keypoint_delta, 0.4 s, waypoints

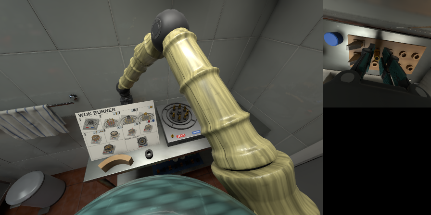R -254 626 606, 0 100 0, 99 0 14, 23. Base. Camera 680, 0 69 72, 100 0 0

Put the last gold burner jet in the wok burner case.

R500500500523500503478500497 B500500500
